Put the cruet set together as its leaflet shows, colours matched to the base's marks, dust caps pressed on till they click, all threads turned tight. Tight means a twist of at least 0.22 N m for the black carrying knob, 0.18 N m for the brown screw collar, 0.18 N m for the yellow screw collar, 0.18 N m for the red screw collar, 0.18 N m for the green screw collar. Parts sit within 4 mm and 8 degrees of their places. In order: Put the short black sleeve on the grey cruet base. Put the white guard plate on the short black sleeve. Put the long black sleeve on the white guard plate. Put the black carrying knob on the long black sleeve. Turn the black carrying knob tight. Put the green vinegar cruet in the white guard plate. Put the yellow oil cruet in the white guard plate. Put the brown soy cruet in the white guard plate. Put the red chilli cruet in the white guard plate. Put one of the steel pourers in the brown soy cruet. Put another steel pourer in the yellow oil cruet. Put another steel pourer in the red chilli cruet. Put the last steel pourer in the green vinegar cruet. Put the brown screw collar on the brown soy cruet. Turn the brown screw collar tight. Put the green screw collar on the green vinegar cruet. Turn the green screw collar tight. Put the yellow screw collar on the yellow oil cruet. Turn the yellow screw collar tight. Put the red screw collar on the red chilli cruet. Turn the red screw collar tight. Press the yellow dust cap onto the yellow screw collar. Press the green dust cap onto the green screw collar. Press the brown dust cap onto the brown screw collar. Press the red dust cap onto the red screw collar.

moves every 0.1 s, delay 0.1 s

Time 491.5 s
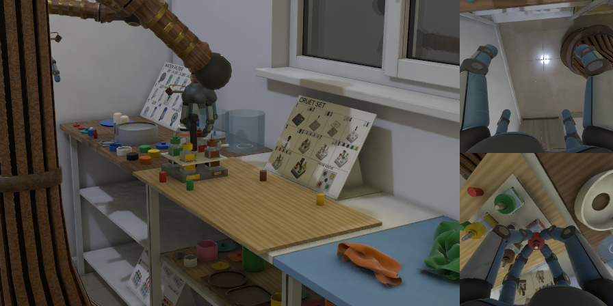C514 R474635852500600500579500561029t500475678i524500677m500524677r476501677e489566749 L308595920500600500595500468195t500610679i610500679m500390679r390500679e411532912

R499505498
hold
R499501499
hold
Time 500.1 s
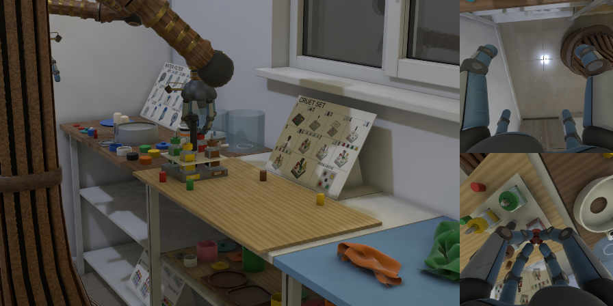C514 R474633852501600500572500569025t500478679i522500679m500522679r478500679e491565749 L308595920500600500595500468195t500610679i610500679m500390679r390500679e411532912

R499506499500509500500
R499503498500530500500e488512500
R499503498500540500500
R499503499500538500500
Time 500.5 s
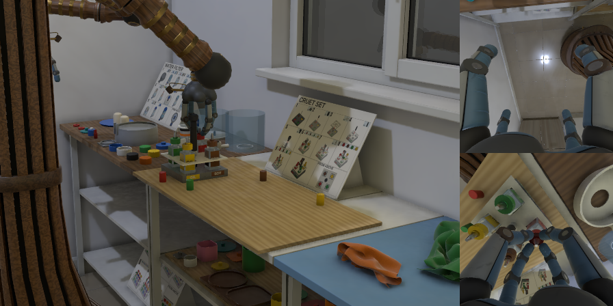C514 R474633852500600500582500558024t500478679i522500679m500522679r479501679e489566749 L308595920500600500595500468195t500610679i610500679m500390679r390500679e411532912

R499501498500527500500t500500499
R499497498500513499500i500501501r499499500
R499496499500493499500e507494502
R500496499501471500500e517484502
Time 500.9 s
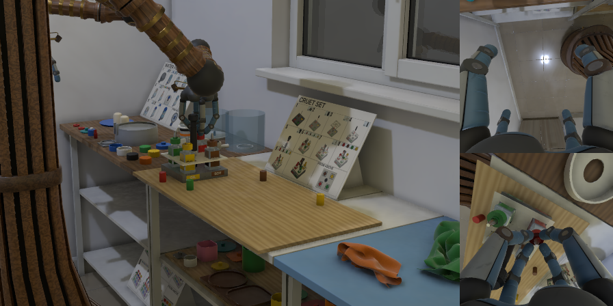C514 R474633852500600500597500524024t500478678i522500679m500522679r478500679e483571749 L308595920500600500595500468195t500610679i610500679m500390679r390500679e411532912

R500498498500461500500t500500501e519481502
R500499498500463500500
R500501499500474501500i500500499
R500504499500489501500r501500500
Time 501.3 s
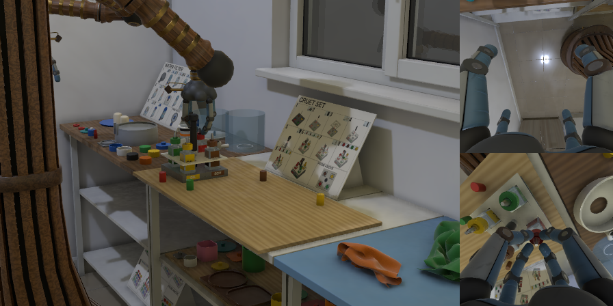C514 R474633852501600500572500570024t500478679i522500679m500522679r478500679e491565749 L308595920500600500595500468195t500610679i610500679m500390679r390500679e411532912

R499506498500498500500
hold
Ri500499501
hold
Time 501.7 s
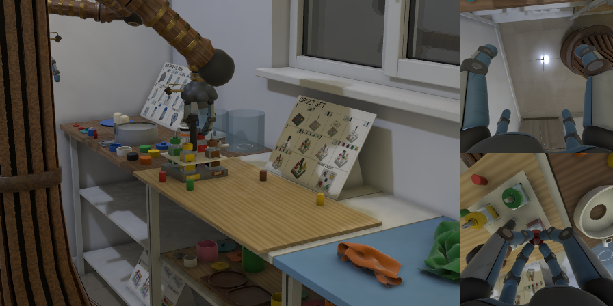C514 R474634852500600500568500573024t500479679i522501678m500522679r478500679e491564749 L308595920500600500595500468195t500610679i610500679m500390679r390500679e411532912

hold
R499503498500521500500t500499500e492508501
R499503498500540500500
R499503498500541500500
R499502498500534500500e485513501
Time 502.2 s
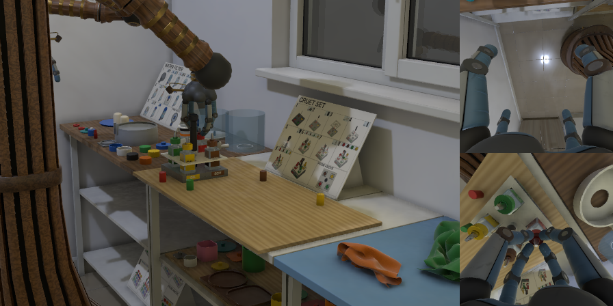C514 R474634852500600500586500551024t500478679i521500679m500522679r478500679e488567749 L308595920500600500595500468195t500610679i610500679m500390679r390500679e411532912

R499499498500520500500i501499501
R499496498500504499500
R499496499500481499500i501500500
R500497499500463500500i500501499e518482503
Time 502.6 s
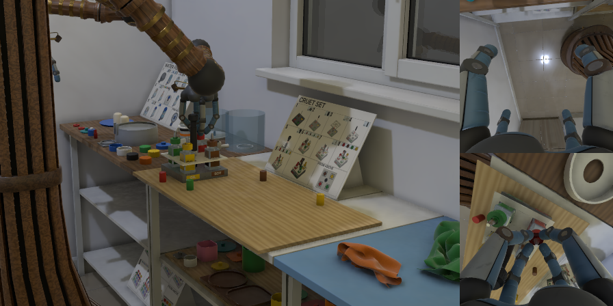C514 R474633852500600500597500523024t500478679i522499680m500522679r478500679e484571748 L308595920500600500595500468195t500610679i610500679m500390679r390500679e411532912

R501498498500461500500
R500500498500468500500
R499503499500482501500
R500506499500497501500
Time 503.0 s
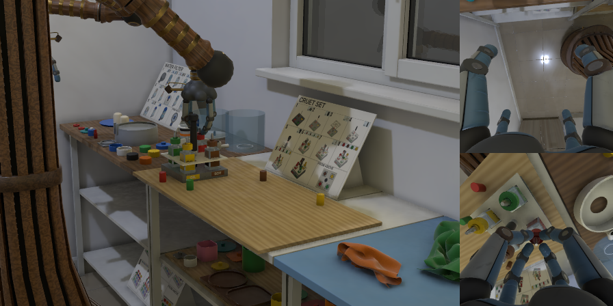C514 R474633852501600500572500569024t500478679i522500679m500522679r479500679e491564749 L308595920500600500595500468195t500610679i610500679m500390679r390500679e411532912

R499504498500519500500e492508501
R499503498500538500500r499500500e485515500
R499503499501541500500i499500500
R499502499501534500500r499499501
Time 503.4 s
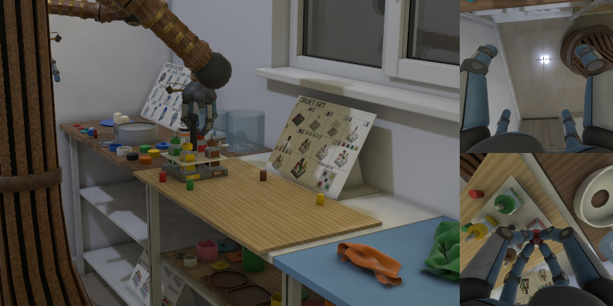C514 R474634852500600500586500551024t500478679i522500679m500522679r479501678e488567749 L308595920500600500595500468195t500610679i610500679m500390679r390500679e411532912

R499499499500520500500t500500501r499499501
R499496498500504500500
R499496498500481500500t500501500r499499501e512489502
R500497498500463499500e520480503
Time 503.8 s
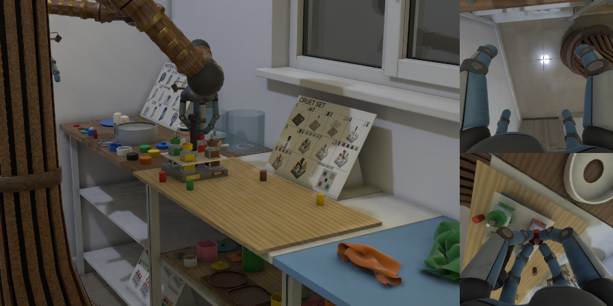C514 R474633852500600500597500523024t500478679i522500679m500522679r478500679e484571748 L308595920500600500595500468195t500610679i610500679m500390679r390500679e411532912

R501498499500461500500t500500499r501500500
R500499499500468501500r501500499
R499503498500482500500
R500506498500498500500
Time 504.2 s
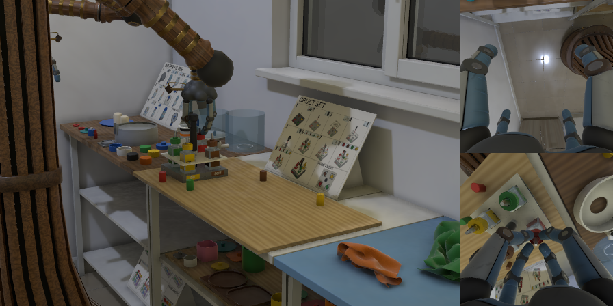C514 R474633852500600500575500566024t500479679i521500679m500522679r478500679e491564749 L308595920500600500595500468195t500610679i610500679m500390679r390500679e411531912

R499505499500520500500e492508500
R499503499500537500500i501501501e485515500
R500503498500540500500t500500501r500500501
R500502498500534500500
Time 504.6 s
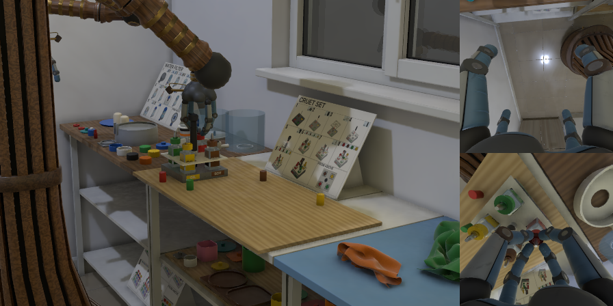C514 R474634852500600500582500558024t500478678i521499678m500522679r478500678e488567749 L308595920500600500595500468195t500610679i610500679m500390679r390500679e411532912

R499499498500520500500
R499496498500504500500i501502501e502499501
R500496499501481499500e513489502
R500497499501463499500i500500499e518482503
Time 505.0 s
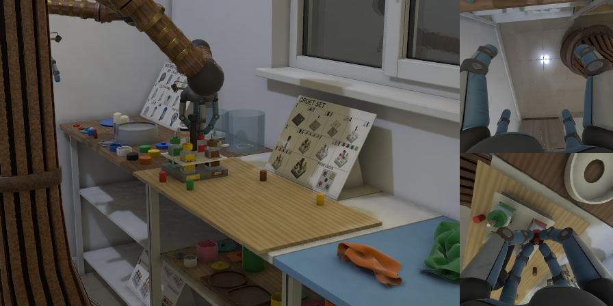C514 R474633852500600500597501523024t500478679i522500679m500522679r478500679e484571749 L308595920500600500595500468195t500610679i610500679m500390679r390500679e411532912

R500498498500461500500i500499499
R500500498500468501500
R499503499500482501500
R499506499500498500500
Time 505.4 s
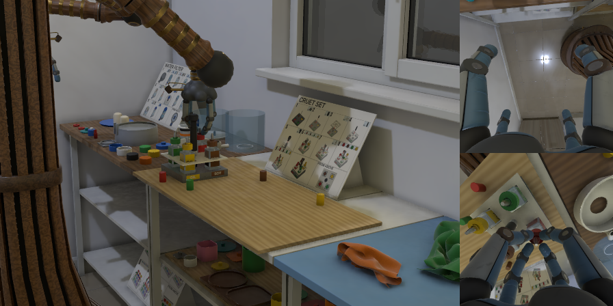C514 R474633852500600500572500570024t500478679i522500678m500522679r478500679e491564749 L308595920500600500595500468195t500610679i610500679m500390679r390500679e411532912

R499505499500520500500e492507502
R499503499500538500500e485515500
R499503499500540500500t500499500r499499500
R499502498500533500500i499501501
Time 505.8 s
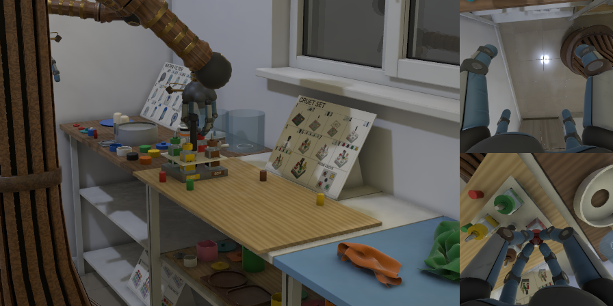C514 R474634852500600500586500550024t500479679i522500678m500522679r479501679e488567749 L308595920500600500595500468195t500610679i610500679m500390679r390500679e411532912

R499499498501520500500
R500496499501504500500
R500496499500481499500e512488503
R500497498500463499500e520480504
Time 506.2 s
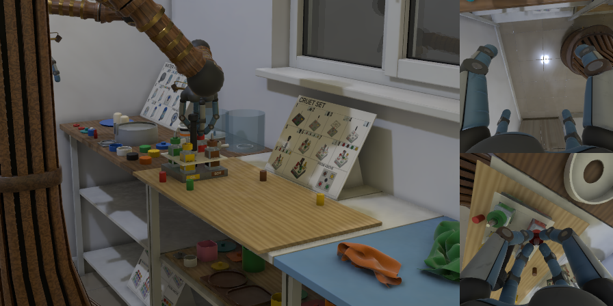C514 R474633852500600500597500523024t500478679i522500679m500522679r478500679e484571748 L308595920500600500595500468195t500610679i610500679m500390679r390500679e411532912

R500498498500461500500
R500499499500468501500i500499499
R499503499500482501500
R500506499500498500500
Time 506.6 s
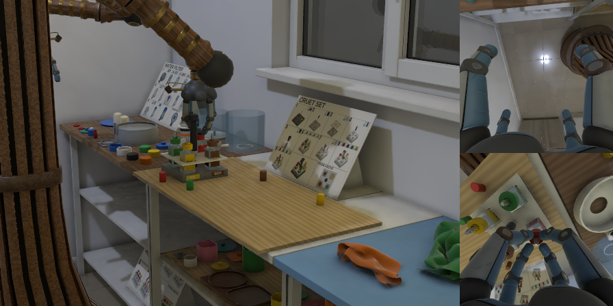C514 R474633852500600500572500570024t500478679i521500679m500522679r478500679e491564749 L308595920500600500595500468195t500610679i610500679m500390679r390500679e411532912

R499505498500520500500i501500500e492508501
R499503498500538500500e485515499
R500503498500540500500i501501501
R499502498500534500500
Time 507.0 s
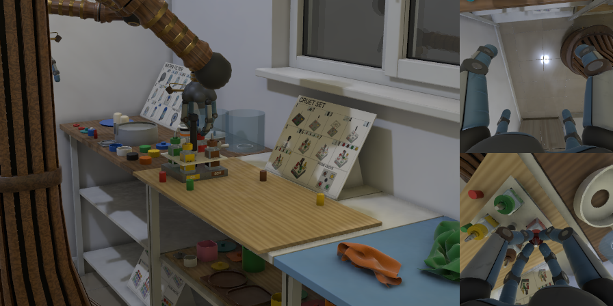C514 R474634852500600500582500558024t500478679i521499678m500522679r478500678e488567749 L308595920500600500595500468195t500610679i610500679m500390679r390500679e411532912

R499499498500520500500
R499496498500504499500
R499496499501481499500e512489502
R500497499501463500500e520481503
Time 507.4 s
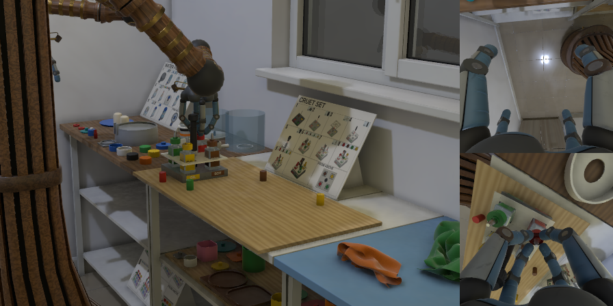C514 R474633852500600500597500523024t500478679i522500679m500522679r478500679e484571749 L308595920500600500595500468195t500610679i610500679m500390679r390500679e411532912

R501498498500461500500
R500499498500468500500
R499503499500482501500
R500506499500494501500
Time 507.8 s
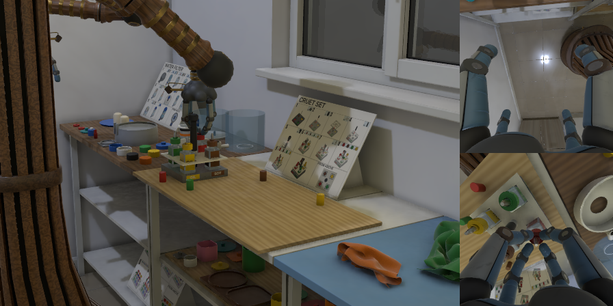C514 R474633852501600500572499569024t500478679i522500679m500522679r478500679e491564749 L308595920500600500595500468195t500610679i610500679m500390679r390500679e411532912

R499505498
hold
Ri500499500
hold
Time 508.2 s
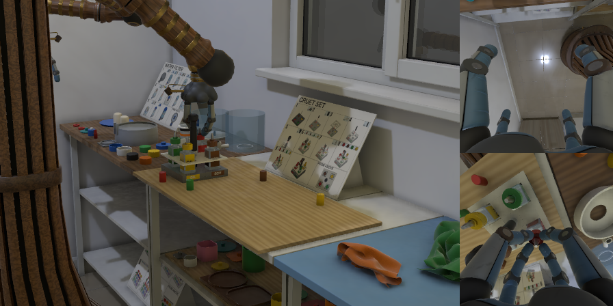C514 R474634852500600500568500573024t500478679i522501679m500522679r478500679e491564749 L308595920500600500595500468195t500610679i610500679m500390679r390500679e411532912

R499503499500504500500
R499503499500521500500e493507501
R499503498500538500500r500500501
R499503498500540500500
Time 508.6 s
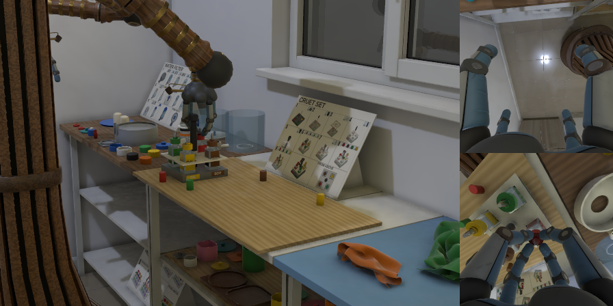C514 R474634852500600500577500564024t500478679i522500679m500522679r478500679e490565749 L308595920500600500595500468195t500610679i610500679m500390679r390500679e411532912

R499502498500534500500
R499499498500520499500e493506501
R499496499500504499500i499500500
R500496499501481500500t500501500
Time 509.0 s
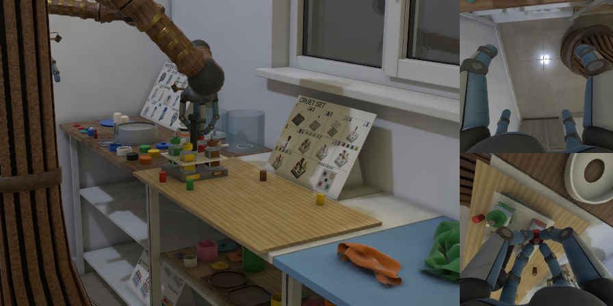C514 R474633852500600500598500522024t500478679i522500679m500522679r478500679e484571749 L308595920500600500595500468195t500610679i610500679m500390679r390500679e411532912

R500497498501463500500e517483502
R501498498500461500500r500500499
R500499499500468500500
R499503499500482500500t500499500i501500500
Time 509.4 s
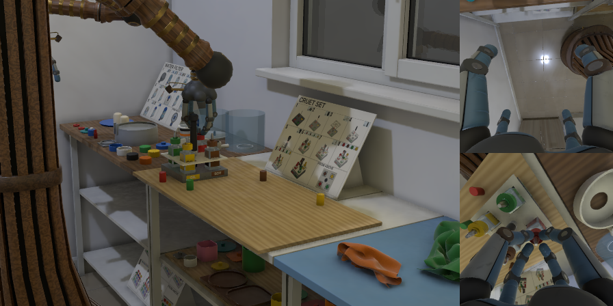C514 R474633852500600500576500566023t500479679i521500679m500522679r478500679e490565749 L308595920500600500595500468195t500610679i610500679m500390679r390500679e411532912

R499506499500497500500
R499505498500519501500e492508501
R499503498500538500500e485515500
R499503498500541500500
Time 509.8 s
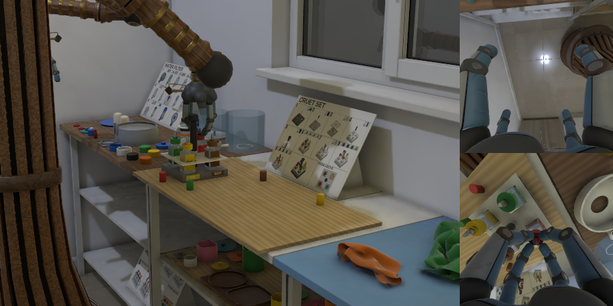C514 R474634852500600500577500564023t500479678i521500678m500522679r478500678e490565749 L308595920500600500595500468195t500610679i610500679m500390679r390500679e411532912

R499503498500534500500i501501501
R499499498500520500500r500499501
R499496498500504499500t500498501
R500496499500481499500t500499501e512488503
